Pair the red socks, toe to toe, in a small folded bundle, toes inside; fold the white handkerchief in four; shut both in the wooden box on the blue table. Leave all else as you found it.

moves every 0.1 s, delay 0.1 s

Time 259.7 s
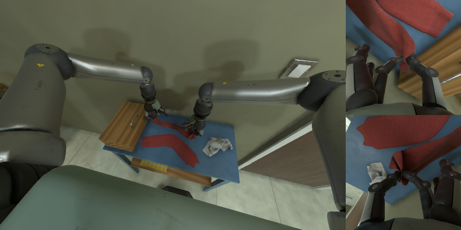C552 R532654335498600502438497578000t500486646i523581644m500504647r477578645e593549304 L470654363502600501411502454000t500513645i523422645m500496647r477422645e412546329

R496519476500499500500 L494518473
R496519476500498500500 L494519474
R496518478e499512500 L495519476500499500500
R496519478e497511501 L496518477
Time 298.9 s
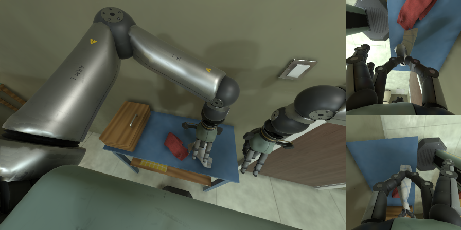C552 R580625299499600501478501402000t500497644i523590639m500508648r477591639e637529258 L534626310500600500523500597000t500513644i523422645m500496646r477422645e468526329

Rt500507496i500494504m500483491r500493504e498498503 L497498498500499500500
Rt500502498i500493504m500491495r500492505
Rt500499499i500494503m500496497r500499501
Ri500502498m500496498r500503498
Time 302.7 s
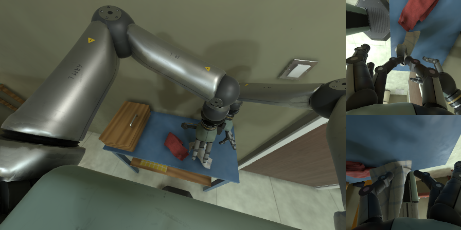C552 R563657328476587456588500453046t500468645i523603629m500531647r477602629e601549300 L533625309500600500523500597000t500513644i523422645m500496646r477422645e468525329

hold
hold
hold
hold
hold
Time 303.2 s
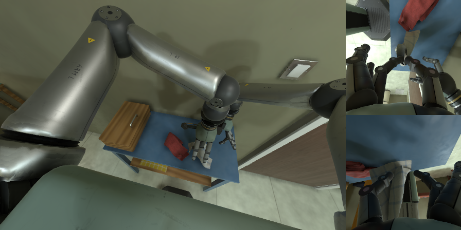C552 R563657328476587456588500453046t500468645i523603629m500531647r477602629e601549300 L533625309500600500523500597000t500513644i523422645m500496646r477422645e468525329

hold
hold
hold
hold
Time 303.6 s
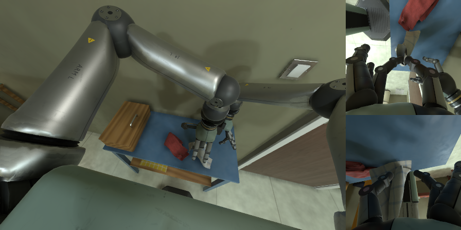C552 R563657328476587456588500453046t500468645i523603629m500531647r477602629e601549300 L533625309500600500523500597000t500513644i523422645m500496646r477422645e468525329

hold
R496505493499507501500
R493510487498513502500
R493513484497515503500
R493511485497515503500
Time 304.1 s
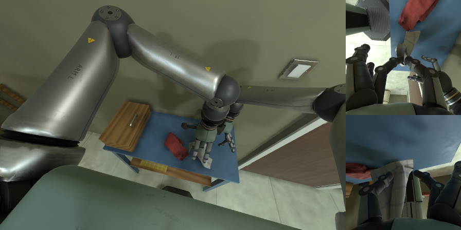C552 R562660325470585457582500442046t500468645i523603629m500531647r477602629e608554296 L533625309500600500523500597000t500513644i523422645m500496646r477422645e468525329

R492511485497513502500
R491509486498510502500
R489508487498508502500
R489506489499505501500
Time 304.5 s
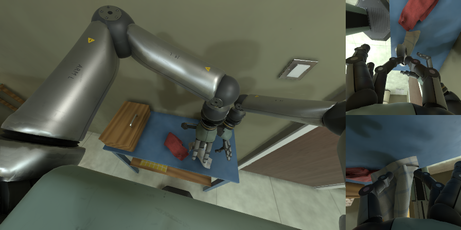C552 R558665319459582460570500429045t500468645i523603629m500531647r477602629e614560291 L533625309500600500523500597000t500513644i523422645m500496646r477422645e468525329

R490504489
R489503490
R489503490
R490504491
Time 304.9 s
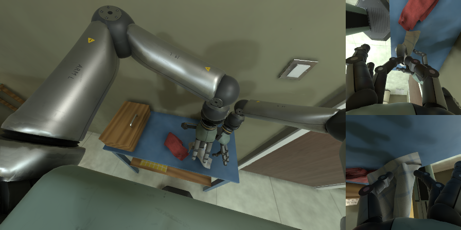C552 R554667315458582461568500427045t500468645i523603629m500531647r477602629e616562290 L533625309500600500523500597000t500513644i523422645m500496646r477422645e468525329

R494502494
hold
hold
Rt500502500m500498500
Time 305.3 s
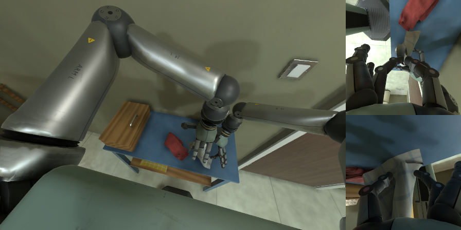C552 R552668313458582461568500427045t500468645i523603629m500531647r477602629e616563289 L533625309500600500523500597000t500513644i523422645m500496646r477422645e468525329

Rt500505500m500494500
hold
Rt500505500m500494500
Rt500505500m500494500
Rt500505500m500494500
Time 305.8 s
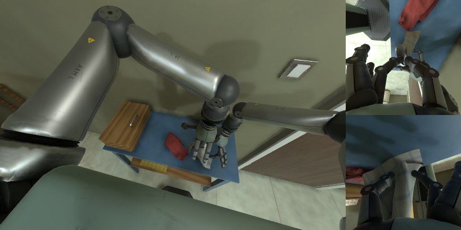C552 R552668313458582461568500427033t500473645i523603629m500524647r477602629e616563289 L533625309500600500523500597000t500513644i523422645m500496646r477422645e468525329

Rt500505500m500494500
Rt500505500m500494500
Rt500505500m500494500
Rt500505500m500494499
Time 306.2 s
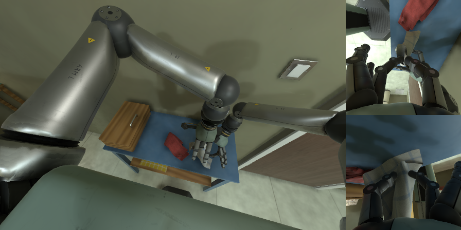C552 R552668313458582461568500427020t500479645i523603629m500517647r477602629e616563289 L533625309500600500523500597000t500513644i523422645m500496646r477422645e468525329

Rt500505500m500494499
Rt500505500m500494500
Rt500505500
Rt500505500m500495500
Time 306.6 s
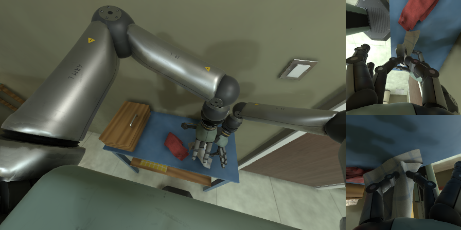C552 R552668313458582461568500427009t500484645i523603629m500510647r477602629e616563289 L533625309500600500523500597000t500513644i523422645m500496646r477422645e468525329

Rt500505500m500495500
Rt500505500m500494500
Rt500505500m500495500
Rt500505500m500494500
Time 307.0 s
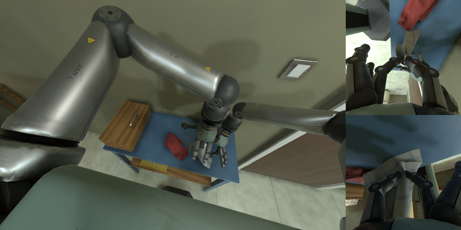C552 R552668313458582461568500427000t500488645i523603629m500506648r477602629e616563289 L533625309500600500523500597000t500513644i523422645m500496646r477422645e468525329

Rt500506500m500494499
Rt500506499
Rt500507497i500499501m500488494
Rt500517492i500496504m500473485r500497502
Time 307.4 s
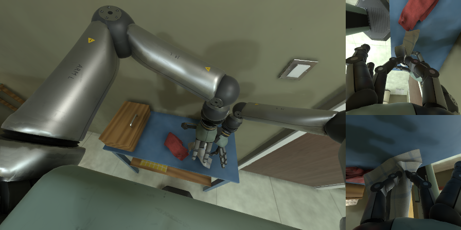C552 R552668313458582461568500427000t500490646i523603629m500507649r477602629e616563289 L533625309500600500523500597000t500513644i523422645m500496646r477422645e468525329

Rt500525486i500494505m500461474r500494505
Rt500527484i500494505m500459471r500494505
R499498499i500494505r500494505
R504493498501503500500i500494505r500494505
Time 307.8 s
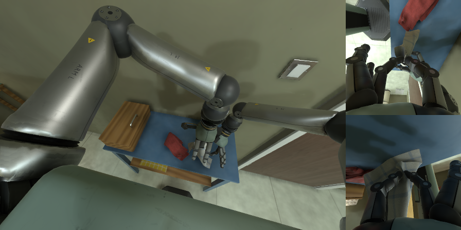C552 R552668313458582461568500427000t500490646i523596634m500506648r477596635e616563289 L533625309500600500523500597000t500513644i523422645m500496646r477422645e468525329

R510487498502506499500i500493505r500493505
R514483497502507499500r500493505
R514483496502506500500r500496503
R513484496502506500500i500495503r500496502
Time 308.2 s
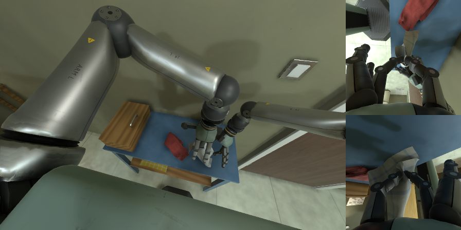C552 R557662312455583467561502421000t500490646i523589639m500506648r477589640e624560282 L533625309500600500523500597000t500513644i523422645m500496646r477422645e468525329

R512485498502506500500i500495503r500499500
R507490499i500495503
Ri500496502r500496502
Rr500494503
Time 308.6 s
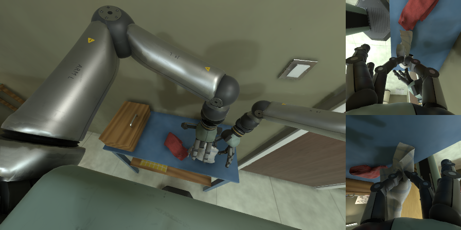C552 R561658312453584471557504418000t500490646i523584642m500506648r477587641e628558277 L533625309500600500523500597000t500513644i523422645m500496646r477422645e468525329

Ri500497501
Ri500497501r500495502
Ri500497501r500496502
Ri500496501r500496502
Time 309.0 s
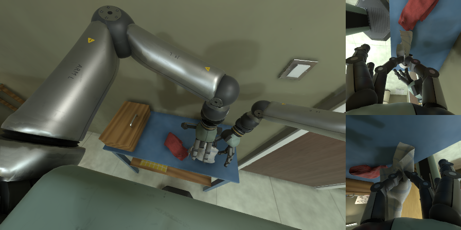C552 R561658312453584471557503418000t500490646i523579644m500506648r477579645e628558277 L533625309500600500523500597000t500513644i523422645m500496646r477422645e468525329

hold
R499499499
hold
R499499499500501499500
hold
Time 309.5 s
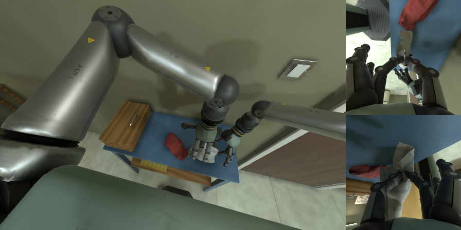C552 R561658312454584471556503417000t500490646i523577645m500506648r477578645e628558277 L533625309500600500523500597000t500513644i523422645m500496646r477422645e468525329

R500498499
R501496498500502499500
R503494497501504498500
R505492495501506497500
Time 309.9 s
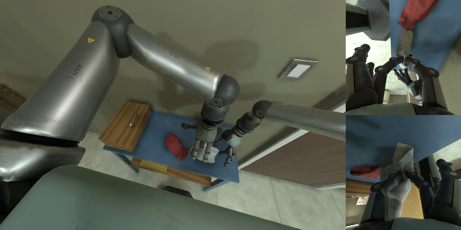C552 R562657312454585473554503416000t500490646i523577645m500506648r477578645e630557275 L533625309500600500523500597000t500513644i523422645m500496646r477422645e468525329

R506490494501508496500
R508487493502510495500
R510485492502511494500
R511482491502513493500
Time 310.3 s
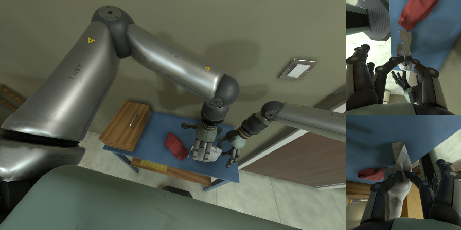C552 R566652309457588482542501409000t500490646i523577645m500506648r477578645e635554267 L533625309500600500523500597000t500513644i523422645m500496646r477422645e468525329

R511481491502514492500
R511480491501514491500e510487482
R510480491501514491500e507488484
R508480491500514491500e505488488
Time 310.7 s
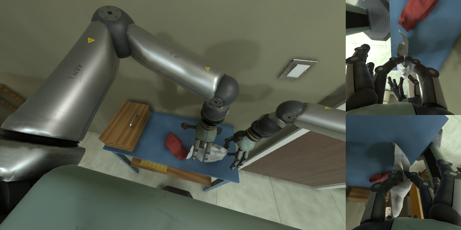C552 R571644306466594493521500402000t500490646i523577645m500506648r477578645e640549258 L533625309500600500523500597000t500513644i523422645m500496646r477422645e468525329

R507480491500513491500
R506479492499513490500
R505479492499513489500
R504479492499513489500
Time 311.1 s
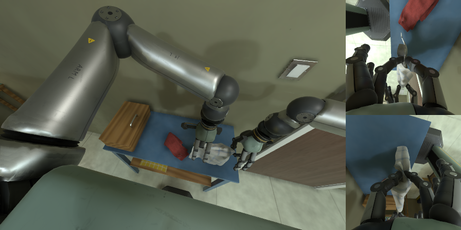C552 R575636303479598498501498400000t500490646i523577645m500506648r477578645e641545255 L533626309500600500523500597000t500513644i523422645m500496646r477422645e468526330

R503480492499512489500
R502482493499510490500e492478511
R502484494500509491500e491476510
R502487495500508493500e493480507
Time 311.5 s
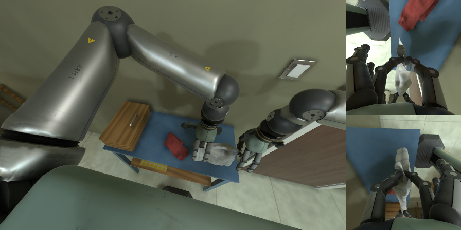C552 R577628300493600500485499401000t500490646i523577645m500506648r477578645e638536258 L533625309500600500523500597000t500513644i523422645m500496646r477422645e468525329

R501490495500506495500e493485506
R501492496500504496500e494487505
R500494497500503497500e495491504
hold
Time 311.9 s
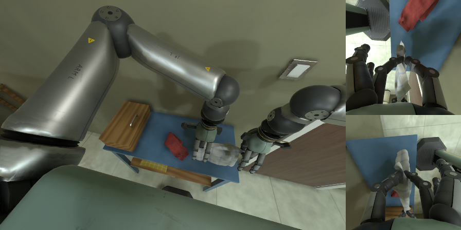C552 R578625299500600500477500403000t500490646i523577645m500506648r477578645e636530260 L533625309500600500523500597000t500513644i523422645m500496646r477422645e468525329

hold
hold
hold
hold
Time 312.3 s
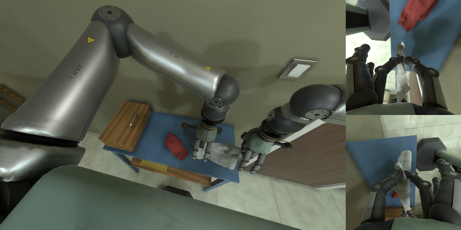C552 R578625299500600500477500403000t500490646i523577645m500506648r477578645e636530260 L533625309500600500523500597000t500513644i523422645m500496646r477422645e468525329

hold
hold
hold
hold
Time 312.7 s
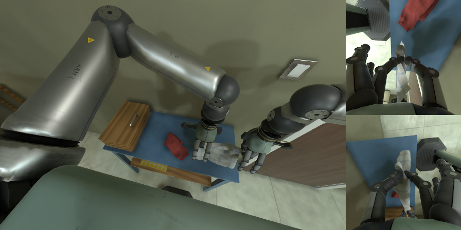C552 R578625299500600500477500403000t500490646i523577645m500506648r477578645e636530260 L533625309500600500523500597000t500513644i523422645m500496646r477422645e468525329

hold
hold
hold
hold
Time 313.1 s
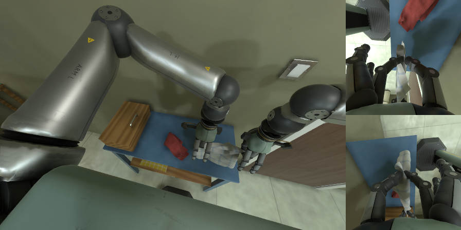C552 R578625299500600500477500403000t500490646i523577645m500506648r477578645e636530260 L533625309500600500523500597000t500513644i523422645m500496646r477422645e468525329

hold
hold
hold
hold
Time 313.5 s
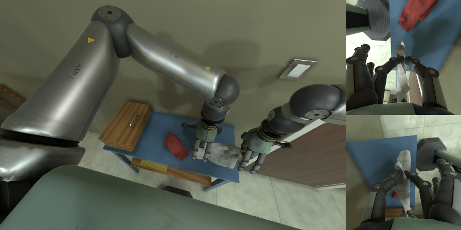C552 R578625299500600500477500403000t500490646i523577645m500506648r477578645e636530260 L533625309500600500523500597000t500513644i523422645m500496646r477422645e468525329

hold
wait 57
R499501499500501500500
R499502500500502500500e498496502
R500504500500503500500e497494502 L499500500
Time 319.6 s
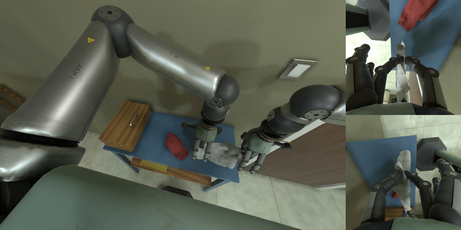C552 R578625299500600500476500403000t500490646i523577645m500506648r477578645e635530260 L533625309500600500523500597000t500513644i523422645m500496646r477422645e468525329

R501506500500503500500e498496502
R501508500500505500500 L499501500
R501509500500506500500 L499500501
R501510499500506500500 L499500501
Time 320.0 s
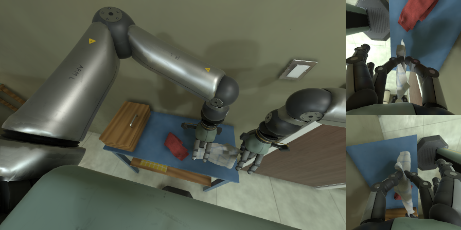C552 R579629299500600500469500405000t500490646i523577645m500506648r477578645e635530261 L533626310500600500523500597000t500513644i523422645m500496646r477422645e468526330

R502509499500505500500 L499500501
R501507500500505500500
R500506500500504500500 L499500500
R500505500501503499500
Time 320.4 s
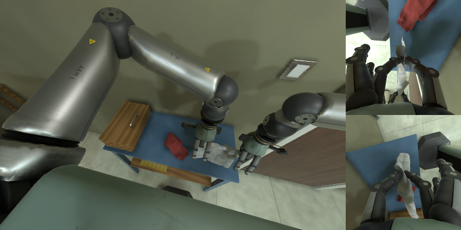C552 R580633300499600500463499407000t500490646i523577645m500506648r477578645e636532262 L533626311500600500523500597000t500513644i523422645m500496646r477422645e468526330

R500503499501502499500
R500501499500501500500
R499500499
hold
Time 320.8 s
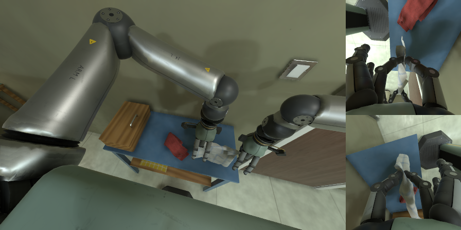C552 R580634300500600500461500408000t500490646i523577645m500506648r477578645e636533262 L533626311500600500523500597000t500513644i523422645m500496646r477422645e468526330

hold
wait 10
R501507501 L500508501
R502515503 L502516504
R502518506 L502520507
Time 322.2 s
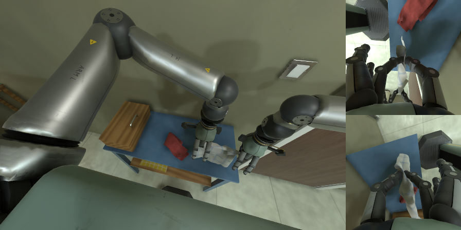C552 R581637300500600500461500408000t500490646i523577645m500506648r477578645e636535263 L534629311500600500523500597000t500513644i523422645m500496646r477422645e469529330

R501517510 L501520511
R499517512 L500520514
R498515514500499500500 L499519516
R500514515500498500500e492504514 L500518518
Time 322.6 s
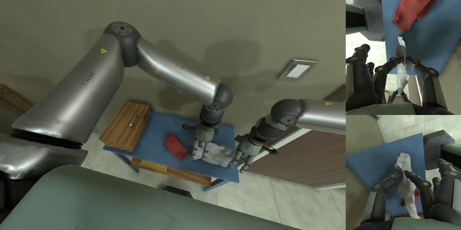C552 R581644305500600500461500408000t500490646i523577645m500506648r477578645e634539267 L535638316500600500523500597000t500513644i523422645m500496646r477422645e470534331

R502514517501497500500e492505513 L502518520
R503513518501496500500e496512510 L503518522
R504512518500496500500e497517509 L504518522
R504512518500496500500 L504518523
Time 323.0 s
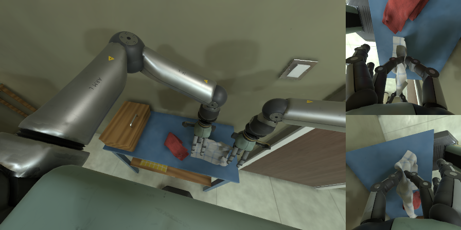C552 R582651312499600500466499406000t500490646i523577645m500506648r477578645e632543272 L536646326499600500523500597000t500513644i523422645m500496646r477422645e472540332

R504512519501496500500 L504518523
R503512519501496499500 L503517524
R504512518500496499500 L504517523
R504510520500497500500 L504516523
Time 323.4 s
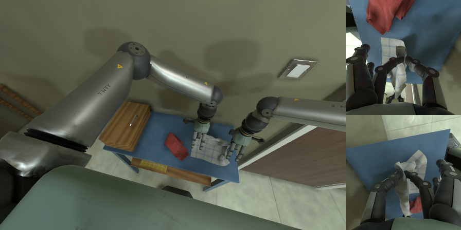C552 R584656321500600500472500404000t500490646i523577645m500506648r477578645e628546277 L538654336499600500523501597000t500513644i523422645m500496646r477422645e474545331

R504510521501497500500 L504515524
R505509522 L505513524
R505508522500498500500 L505512524
R505508523500498500500 L504512525
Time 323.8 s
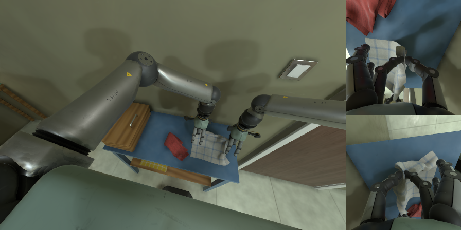C552 R587661331500600500475500403000t500490646i523577645m500506648r477578645e624549282 L541661347499600500523500597000t500513644i523422645m500496646r477422645e479551330

R504508521 L504512524
R502510511501499500500 L503513517
R499513499 L502514510
R498514494 L501513506e508518494
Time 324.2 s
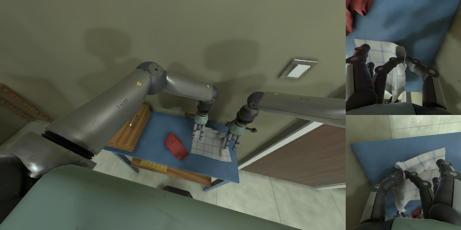C552 R588666337499600500477500403000t500490646i523577645m500506648r477578645e622552284 L543667355500600500523500597000t500513644i523422645m500496646r477422645e484557327

R498514494 L500513506e507522494
R499513498 L499513506e506521493
R500512503 L499512506e507518492
R501511507 L499511505
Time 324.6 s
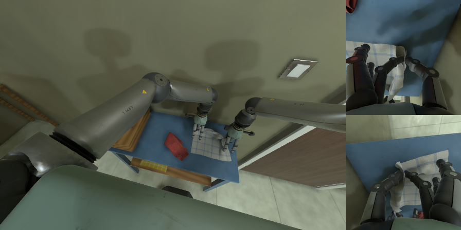C552 R588672337499600500477500403000t500490646i523577645m500506648r477578645e620556286 L544672359500600500523500597000t500513644i523422645m500496646r477422645e487565325

R502509511 L499509505
R503506514 L500506505
R503504514 L500505504
R502501510
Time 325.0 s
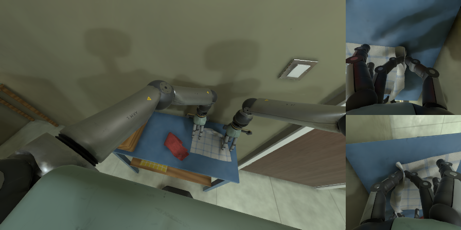C552 R589676342499600500477500403000t500490646i523577645m500506648r477578645e617559289 L544676361500600500523500597000t500513644i523422645m500496646r477422645e490569322

hold
hold
hold
L498499499
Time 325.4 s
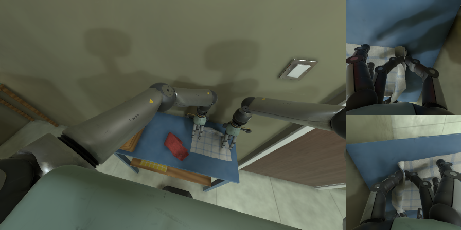C552 R590676344499600500477500403000t500490646i523577645m500506648r477578645e616559289 L544677362500600500523500597000t500513644i523422645m500496646r477422645e490569322

hold
R500499499
hold
hold
hold
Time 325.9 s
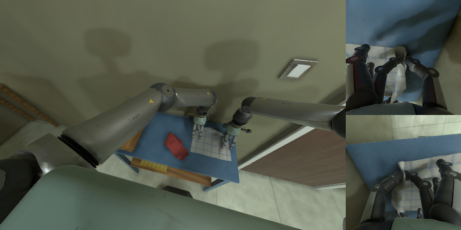C552 R590676344499600500477500403000t500490646i523577645m500506648r477578645e616559289 L544677362500600500523500597000t500513644i523422645m500496646r477422645e490569322

R500492501
R500485503e497490505
R500481505e497488504
R500482505
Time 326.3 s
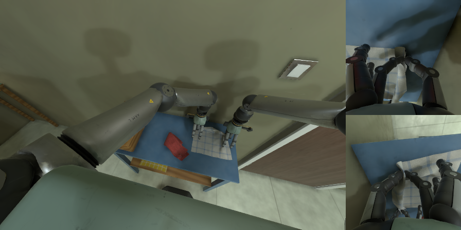C552 R590672345499600500477500403000t500490646i523577645m500506648r477578645e616555290 L544677362500600500523500597000t500513644i523422645m500496646r477422645e490569322

R501482505
R502484504
R501489502
hold
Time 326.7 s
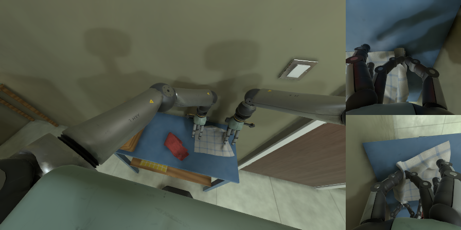C552 R591666347499600500477500403000t500490646i523577645m500506648r477578645e616552289 L544677362500600500523500597000t500513644i523422645m500496646r477422645e491569322

hold
R499499499
hold
hold
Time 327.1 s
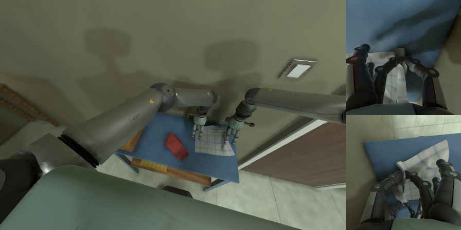C552 R591666347499600500477500403000t500490646i523577645m500506648r477578645e616552290 L544677362500600500523500597000t500513644i523422645m500496646r477422645e491569322

hold
hold
hold
hold
R498504496
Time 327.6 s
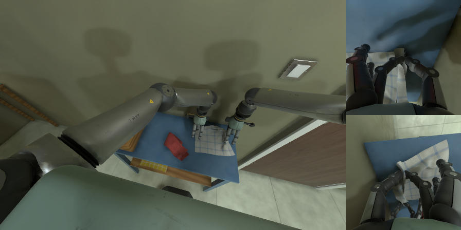C552 R591666347499600500477500403000t500490646i523577645m500506648r477578645e616552290 L544677362500600500523500597000t500513644i523422645m500496646r477422645e491569322

R497509494
R496510492
R495508491
R495508490
